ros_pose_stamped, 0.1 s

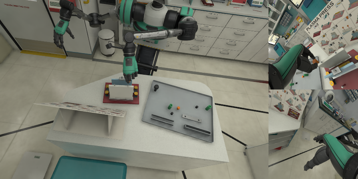R 399 -522 221, -1 0 -100, 98 -20 -1, 96, tips 15 -12 123, 21 106 124, 4 106 125, -13 107 122, -28 104 102. L 585 -30 241, 0 15 -99, -96 -26 -4, 6, tips 15 -31 124, 16 -60 125, 7 -45 63, -10 -43 56, -22 -42 51. Base. Camera 1055 84 868, -55 -9 -83, -27 96 8
right_pose: {position: {x: 0.3987, y: -0.5217, z: 0.2213}, orientation: {x: -0.774, y: -0.633, z: 0.005, w: 0.002}}
right_gripper: {position: 0.0960}
right_thumb: {thumb_x: 0.0150, thumb_y: -0.0121, thumb_z: 0.1231}
right_index: {index_x: 0.0211, index_y: 0.1057, index_z: 0.1242}
right_middle: {middle_x: 0.0040, middle_y: 0.1063, middle_z: 0.1253}
right_ring: {ring_x: -0.0125, ring_y: 0.1067, ring_z: 0.1216}
right_little: {little_x: -0.0281, little_y: 0.1044, little_z: 0.1022}
left_pose: {position: {x: 0.5855, y: -0.0298, z: 0.2413}, orientation: {x: -0.794, y: 0.604, z: 0.045, w: 0.057}}
left_gripper: {position: 0.0063}
left_thumb: {thumb_x: 0.0151, thumb_y: -0.0312, thumb_z: 0.1243}
left_index: {index_x: 0.0155, index_y: -0.0602, index_z: 0.1255}
left_middle: {middle_x: 0.0066, middle_y: -0.0449, middle_z: 0.0625}
left_ring: {ring_x: -0.0103, ring_y: -0.0429, ring_z: 0.0559}
left_little: {little_x: -0.0220, little_y: -0.0420, little_z: 0.0511}
base: {forward: 0.0000, left: 0.0000, turn_left: 0.000}

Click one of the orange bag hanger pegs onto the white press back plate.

right_pose: {position: {x: 0.3990, y: -0.5210, z: 0.2216}, orientation: {x: -0.774, y: -0.633, z: 0.005, w: 0.002}}
right_thumb: {thumb_x: 0.0149, thumb_y: -0.0120, thumb_z: 0.1231}
left_pose: {position: {x: 0.5863, y: -0.0298, z: 0.2324}, orientation: {x: -0.793, y: 0.606, z: 0.042, w: 0.054}}
left_gripper: {position: 0.0000}
left_thumb: {thumb_x: 0.0160, thumb_y: -0.0410, thumb_z: 0.1213}
left_index: {index_x: 0.0166, index_y: -0.0515, index_z: 0.1227}
left_middle: {middle_x: 0.0065, middle_y: -0.0444, middle_z: 0.0628}
left_ring: {ring_x: -0.0105, ring_y: -0.0432, ring_z: 0.0556}
left_little: {little_x: -0.0216, little_y: -0.0420, little_z: 0.0512}
base: {forward: -0.0001, left: 0.0001, turn_left: 0.000}
